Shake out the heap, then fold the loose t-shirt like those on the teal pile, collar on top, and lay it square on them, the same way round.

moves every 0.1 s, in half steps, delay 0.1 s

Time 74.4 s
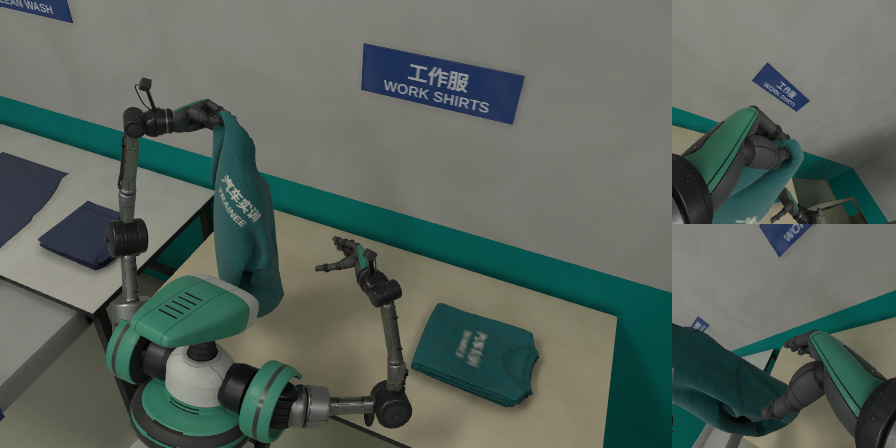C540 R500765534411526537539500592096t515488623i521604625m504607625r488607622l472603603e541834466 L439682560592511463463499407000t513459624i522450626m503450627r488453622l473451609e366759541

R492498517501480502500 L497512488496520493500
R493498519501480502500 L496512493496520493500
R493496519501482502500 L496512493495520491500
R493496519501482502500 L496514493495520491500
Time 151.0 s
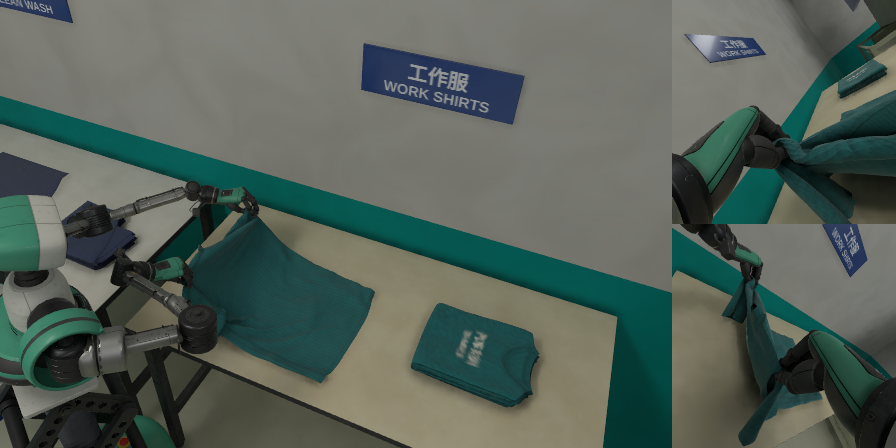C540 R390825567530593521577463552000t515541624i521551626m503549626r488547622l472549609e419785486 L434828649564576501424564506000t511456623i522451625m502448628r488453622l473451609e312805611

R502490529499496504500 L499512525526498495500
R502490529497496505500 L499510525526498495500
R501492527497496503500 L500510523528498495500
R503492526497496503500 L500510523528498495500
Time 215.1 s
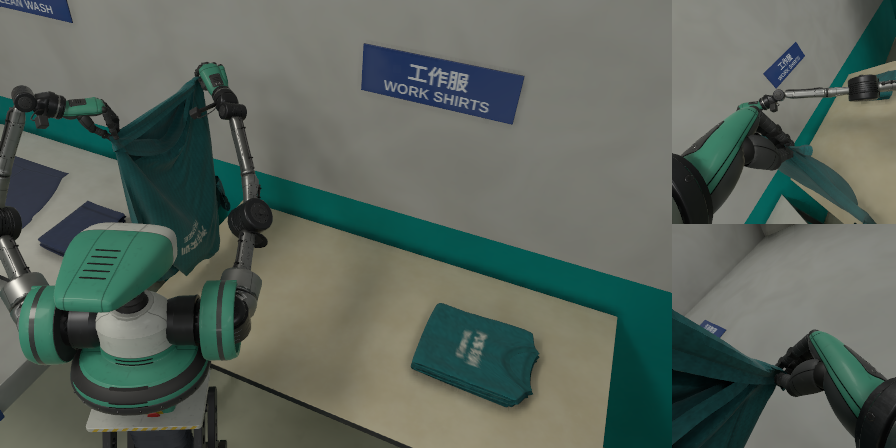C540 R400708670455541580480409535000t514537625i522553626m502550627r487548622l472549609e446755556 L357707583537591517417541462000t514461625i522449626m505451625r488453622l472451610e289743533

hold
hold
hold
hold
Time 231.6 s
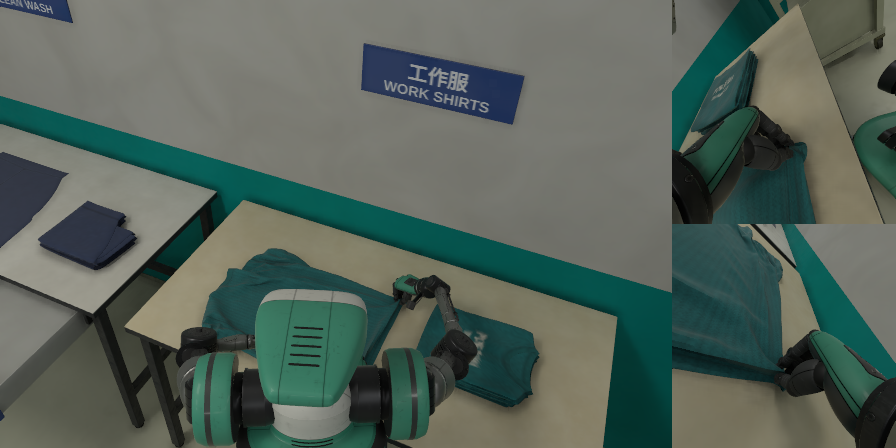C540 R563876594494598518431483570000t514537625i522552626m502550627r487548622l472549609e583811489 L521876506505600499401505513000t515460624i522448626m505449625r487449622l471447610e415812492

Lt501529501i498477499m500482500
Lt500516500i499487499m500487499r501491498l502492499
Lt500504500i499496499m500494499r500493499l501496499
hold
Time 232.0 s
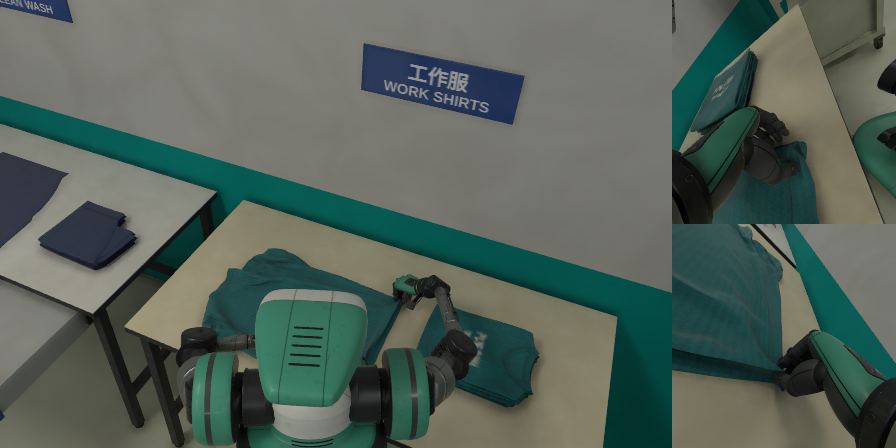C540 R563876594494598518431483570000t514537625i522552626m502550627r487548622l472549609e583811489 L521876506505600499401505513047t515485624i521423626m504425625r487426622l472422610e415812492

hold
Lt500499500
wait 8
L500490500
L500474500
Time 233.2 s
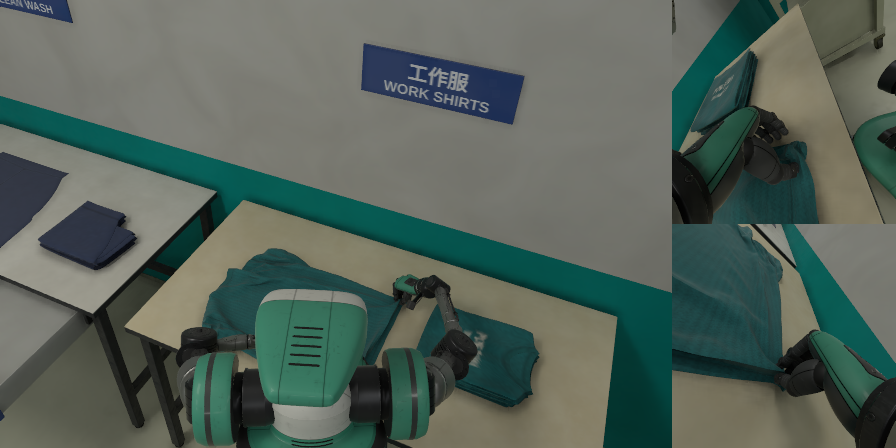C540 R563876594494598518431483570000t514537625i522552626m502550627r487548622l472549609e583811489 L521876506505600499401505513047t515484625i521422625m504423625r487421621l473420609e415812492

L500460500
L500456500e492476510
L488454509501492498500
L466450526502480491500
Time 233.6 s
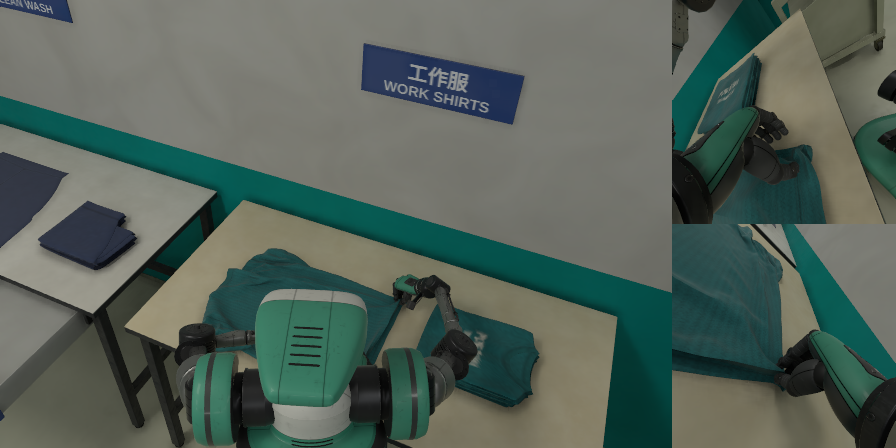C540 R563876594494598518431483570000t514537625i522552626m502550627r487548622l472549609e583811489 L521869506505600499401505513047t515484625i521422625m504423625r487421621l473420609e414809493

L448448537503472487500
L443446541503470487500
L443446541503468489500
L445446542505468488500
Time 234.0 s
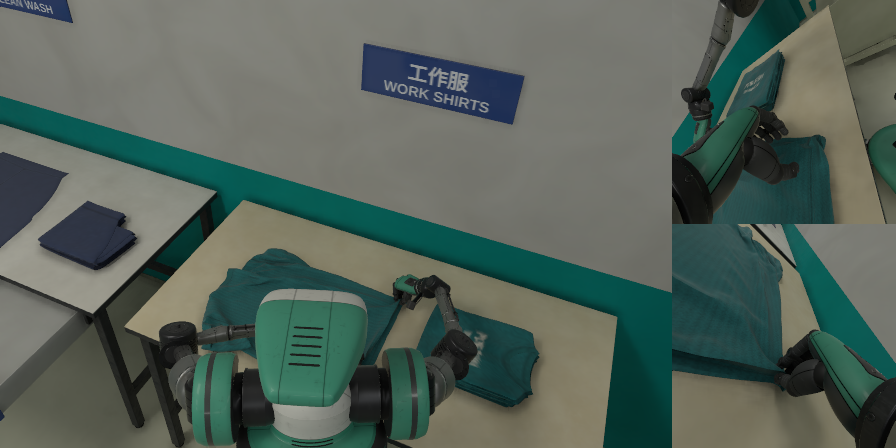C540 R563876594494598518431483570000t514537625i522552626m502550627r487548622l472549609e583811489 L512858513512599503401513496047t515484625i521422625m504423625r487421621l473420609e401805489

L447448541505468488500
L447448540503470487500
L445446540503470487500
L445446540503468489500
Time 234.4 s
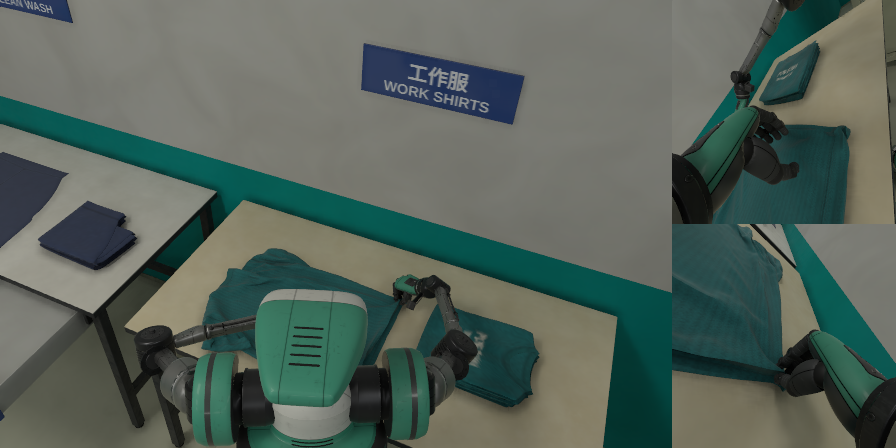C540 R563876594494598518431483570000t514537625i522552626m502550627r487548622l472549609e583811489 L501847522520597509406522473047t515484625i521422625m504423625r487421621l473420609e389801482

L445446540505468488500
L445448540505470488500
L445448540503470489500
L447446540503468487500
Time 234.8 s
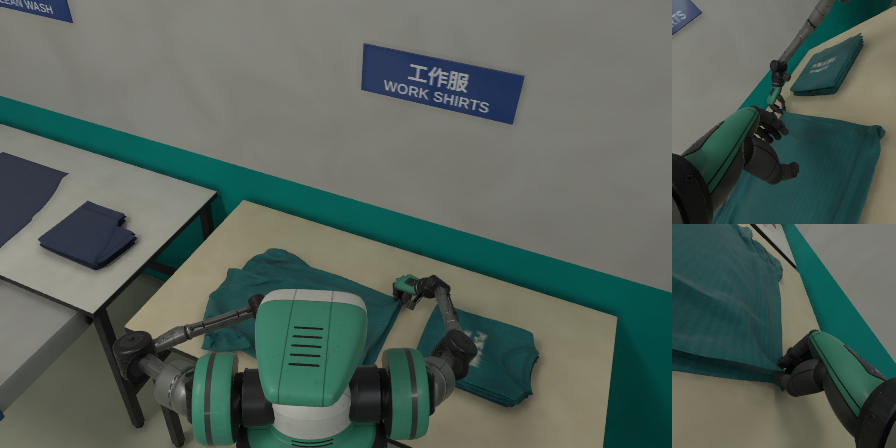C540 R563876594494598518431483570000t514537625i522552626m502550627r487548622l472549609e583811489 L489835531526595518417531454047t515484625i521422625m504423625r487421621l473420609e380798474

L444452544505468488500
L439464550510468491500e478484471
L436472553513468494500
L436474553513470494500
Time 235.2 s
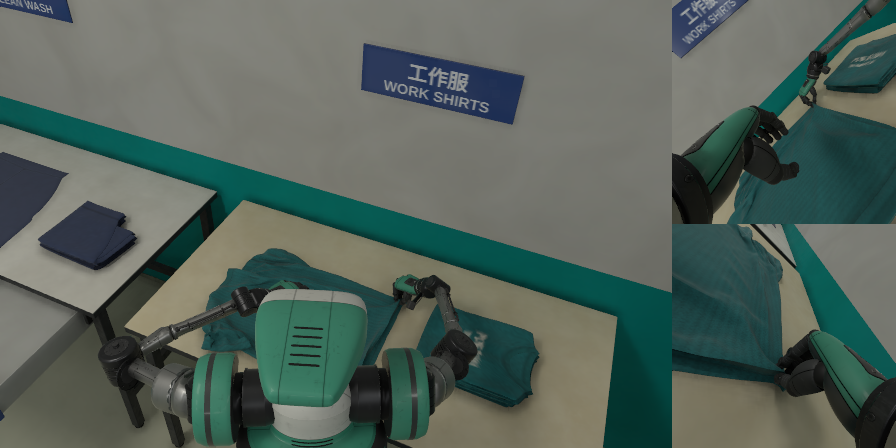C540 R563876594494598518431483570000t514537625i522552626m502550627r487548622l472549609e583811489 L477825541529592528433540437047t515484625i521422625m504423625r487421621l473420609e375795468

L436476553513470494500
L436474553513468494500
L434474553513468494500
L436474555513468494500
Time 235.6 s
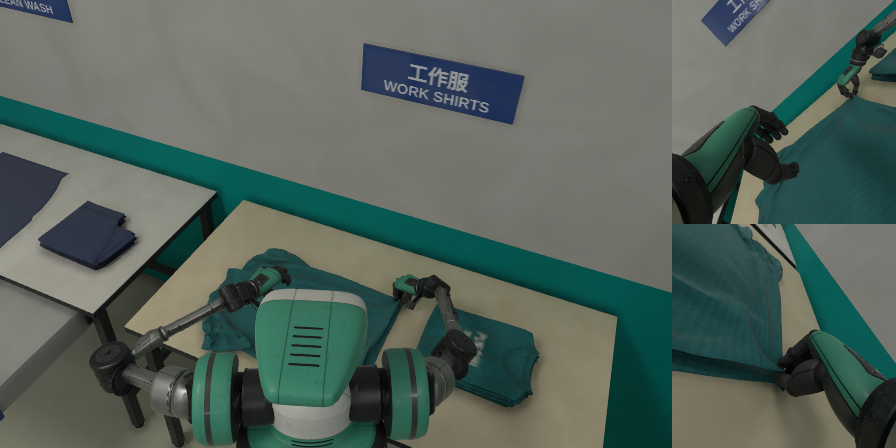C540 R563876594494598518431483570000t514537625i522552626m502550627r487548622l472549609e582811489 L463820553525587542450549428047t515484625i521422625m504423625r487421621l473420609e372794463

L436474555513468494500
L438474554513468494500
L438474552514468496500
L438474554514468496500
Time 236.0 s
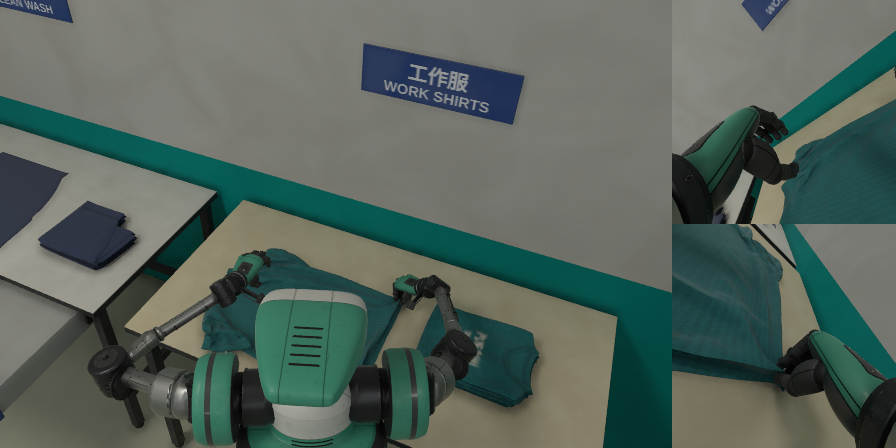C540 R563876594494598518431483570000t514537625i522552626m502550627r487548622l472549609e582811489 L449814566518582554470557423047t515484625i521422625m504423625r487421621l473420609e372796461

L438474554513468494500
L436474555513468494500e510510514
L451480542511476495500
L477488521506488498500
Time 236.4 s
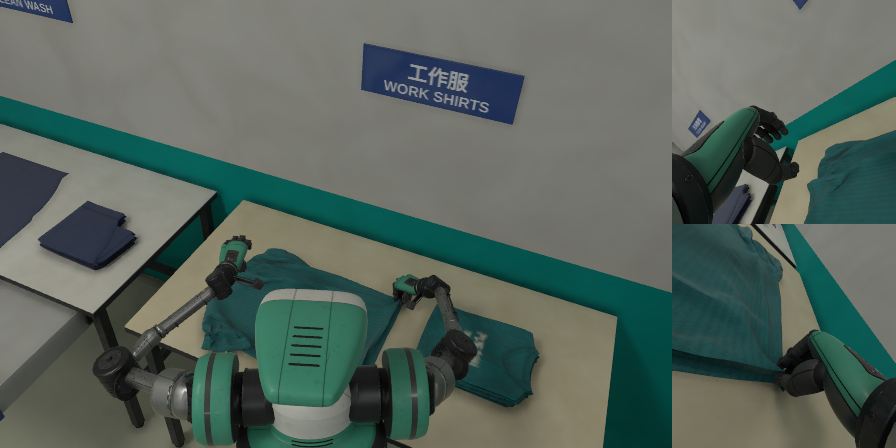C540 R563876594494598518431483570000t514537625i522552626m502550627r487548622l472549609e582811489 L435808578507576564491565424047t515484625i521422625m504423625r487421621l473420609e374799464

L495498504
hold
hold
hold
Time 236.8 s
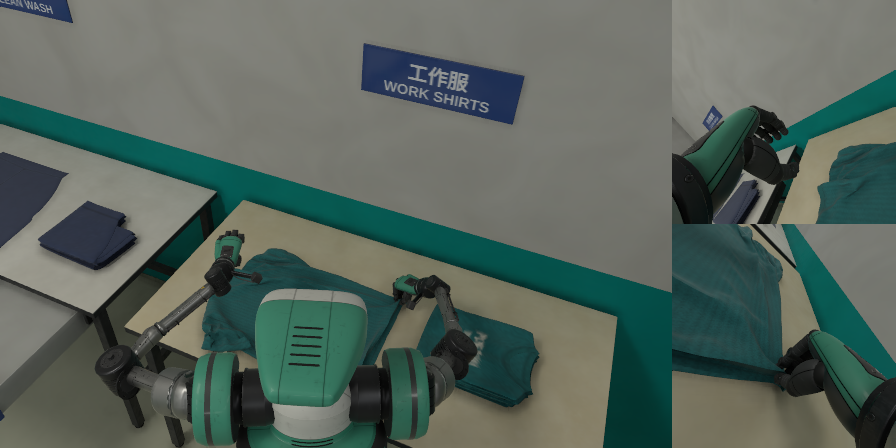C540 R563876594494598518431483570000t514537625i522552626m502550627r487548622l472549609e582811489 L432807580504575566495567426047t515484625i521422625m504423625r487421621l473420609e374799464

hold
L502500499
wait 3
R500498500
Re510498499 L499498498e498504501
Le499506502
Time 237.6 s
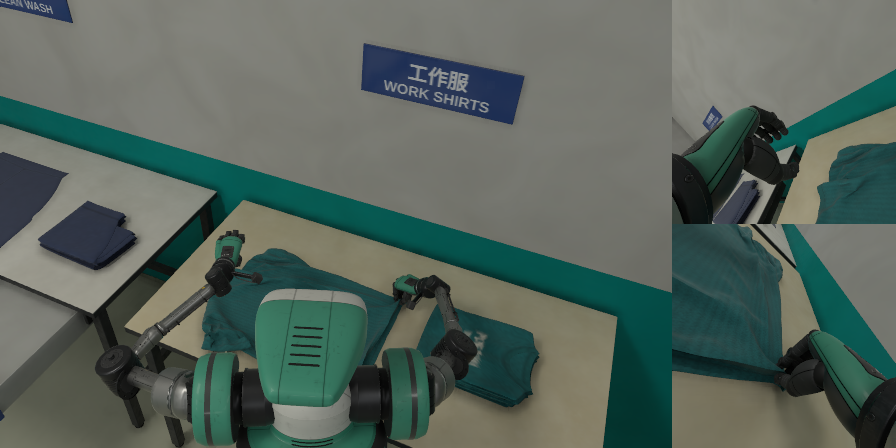C540 R563876594494598518431483570000t514537625i522552626m502550627r487548622l472549609e582811489 L432807580504575566495567426047t515484625i521422625m504423625r487421621l473420609e374799465

R502498499e518510497 Le497510505
Re519514495 Le497512505
Re521518494 L500498500e496518507
Re522518496 L500494500e496518507
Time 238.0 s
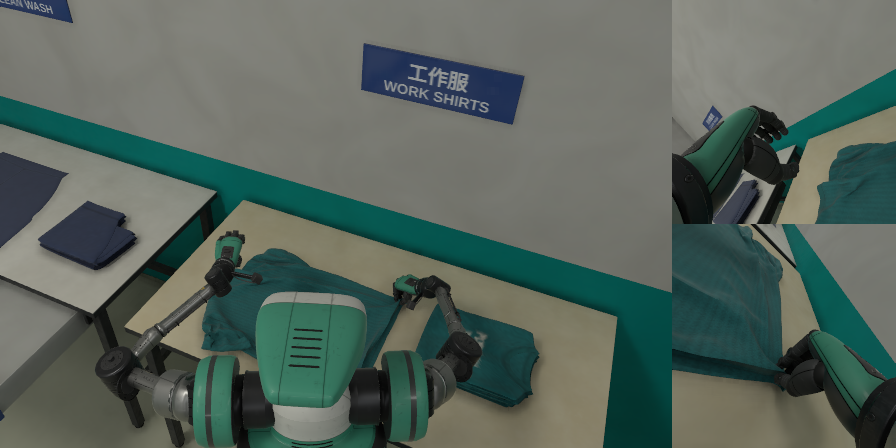C540 R563876594494598518431483571000t514537625i522552626m502550627r487548622l472549609e586813489 L432807580504575566495567426047t515484625i521422625m504423625r487421621l473420609e374801465

Re524522496 Le496522509
R500496500e526524495 Le495524512
Re528526496 Le495528512
Re526526497 L500496500e495530514
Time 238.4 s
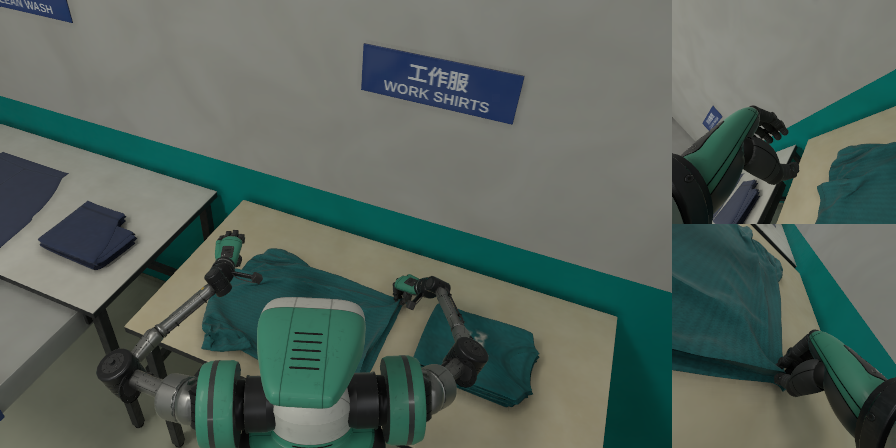C540 R563875594494598519431483571000t514537625i522552626m502550627r487548622l472549609e591817488 L432807580504575566495567425047t515484625i521422625m504423625r487421621l473420609e373806467

Re524528498 Le496530516
Re524528498 L500496500502500499500e496530516
R499498498e523530500 Le497534518
Re521530500 L502496499e499534519
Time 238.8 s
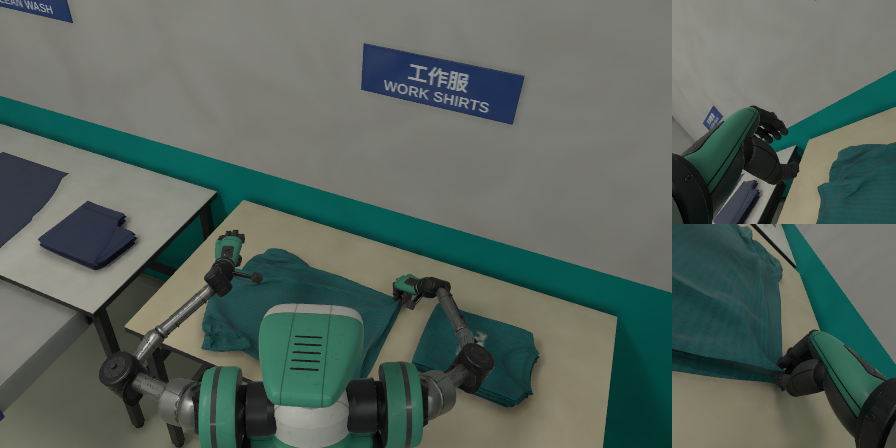C540 R563875594494598519431483571000t514537625i522552626m502550627r487548622l472549609e596823488 L432807580504574567495567426047t515484625i521422625m504423625r487421621l473420609e372812470

Re519530501 Le499534519
Re517530502 Le500534521
Re517530502 Le500534521
R502500499e518530503 Le500534523
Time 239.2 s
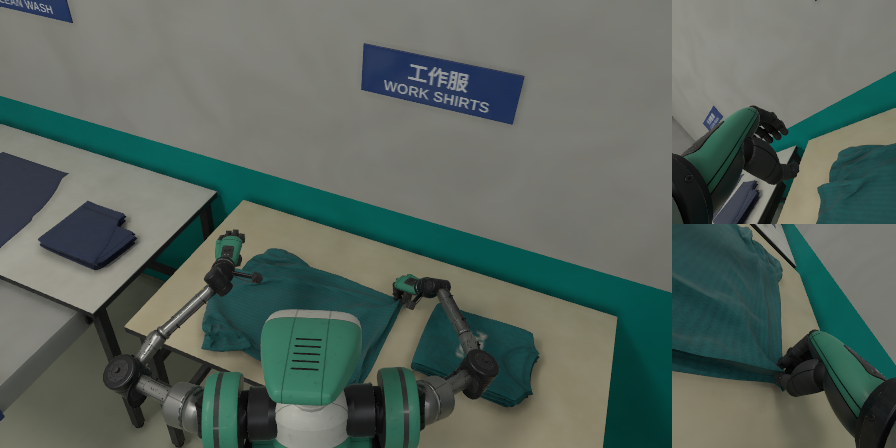C540 R563875594494598519431482571000t514537625i522552626m502550627r487548622l472549609e600830488 L432807580504574567495567426047t515484625i521422625m504423625r487421621l473420609e372820474

Re516534504 L500500500e501536525
Re514532505 Le501534525
Re509526504 Le501528520
R499500498e507520504 Le503522518
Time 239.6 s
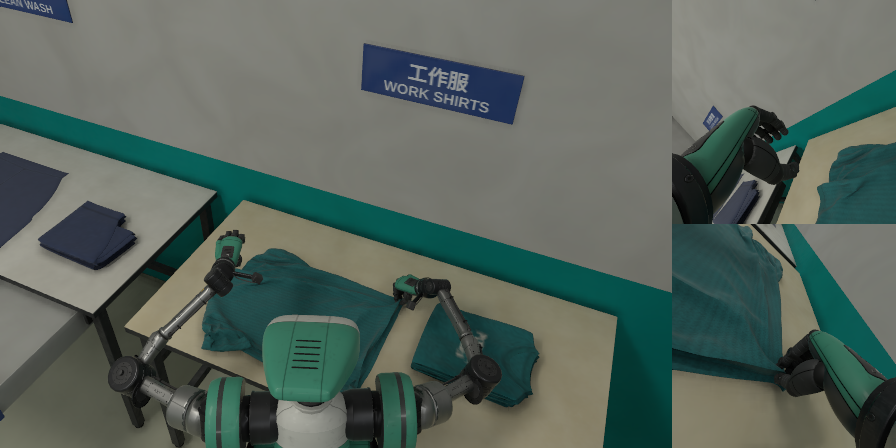C540 R563876594494598519431482571000t514537625i522552626m502550627r487548622l472549609e604836488 L432807580504574567495567426047t515484625i521422625m504423625r487421621l473420609e372827479

Re505518503 Le502518514
Re503516503 L500504500e501516512
R500502500 Le500512508
hold
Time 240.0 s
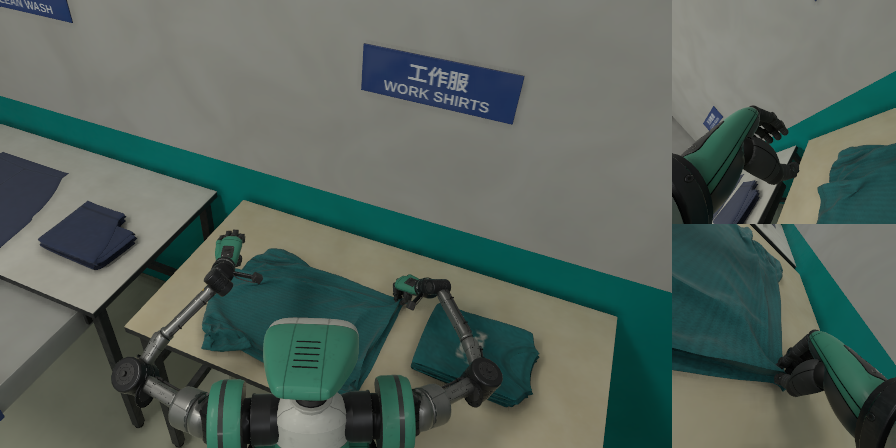C540 R563875594494598519431482571000t514537625i522552626m502550627r487548622l472549609e605840489 L432807580504574567495567426047t515484625i521422625m504423625r487421621l473420609e372831482

R500502500
hold
hold
hold
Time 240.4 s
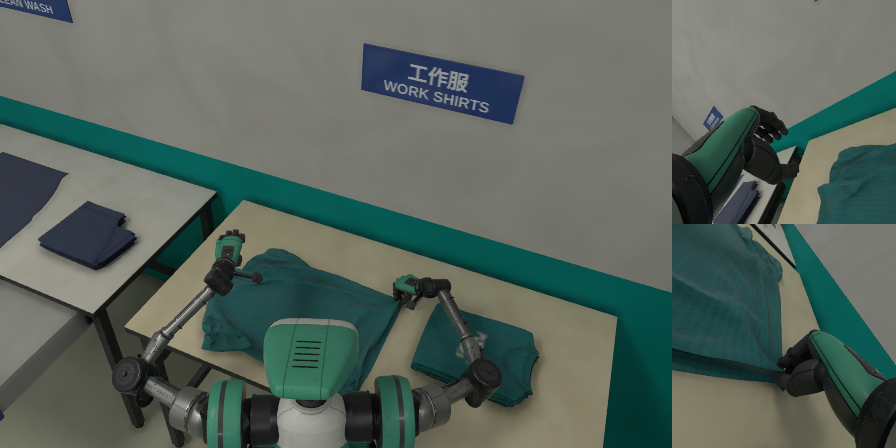C540 R563875594494598519431482571000t514537625i522552626m502550627r487548622l472549609e605841489 L432807580504574567495567426047t515484625i521422625m504423625r487421621l473420609e372832483

L500502500
hold
R500500500500498500500 L499500498 B500501499
L499500496500498500500 B501502498
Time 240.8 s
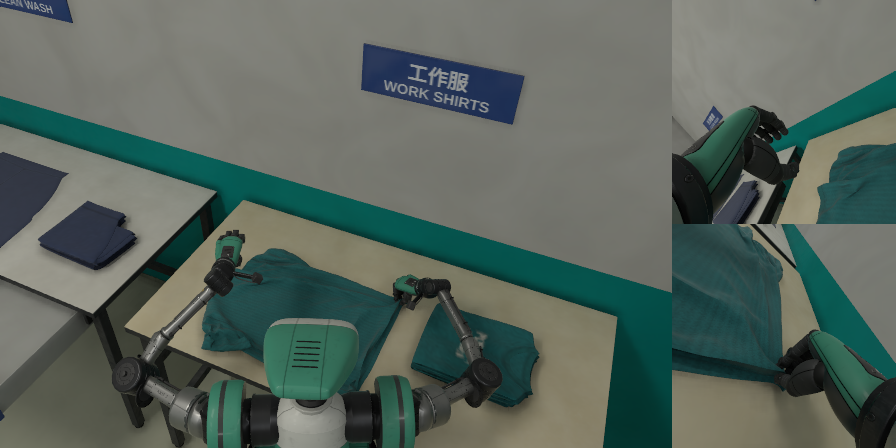C540 R563876594494598519431482570000t514537625i522552626m502550627r487548622l472549609e605841489 L432807580504574567495567426047t515484625i521422625m504423625r487421621l473420609e372832483

L498500494 B501503497
R499500502500498500500 L498502494 B502505495
R497500503 L500502492498498501500 B502506494
R497500503500498500500 L499500490500496500500 B502507493
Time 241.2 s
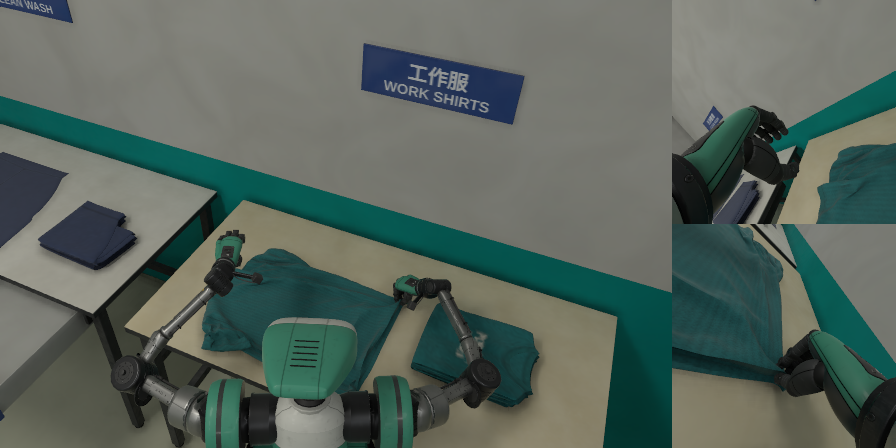C540 R563876594494598519431482570000t514537625i522552626m502550627r487548622l472549609e604841489 L432807580504574567495567426047t515484625i521422625m504423625r487421621l473420609e371832484

R497502503499496498500 L501500487500496500500 B503509492
R499500504500496500500 L500500485500496500500 B504510490
R495500505500496500500 L498500486500496500500 B504511489
R497500505500496500500 L500502484500496500500 B503512488
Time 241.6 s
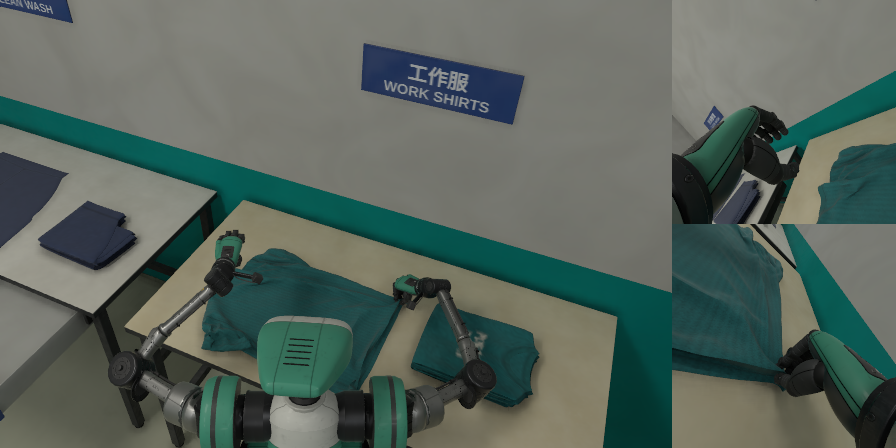C540 R563876594494598519431482570000t514537625i522552626m502550627r487548622l472549609e601842489 L432807580504574567495567426047t515484625i521422625m504423625r487421621l473420609e368832487

R497498505500494500500 L499498482500494500500 B504513488
R495498505500494500500 L499498480500494500500 B505513487
R496500507500494500500 L499500482500494500500 B505514486
R496502507499494498500 L501502481498494501500 B505515485
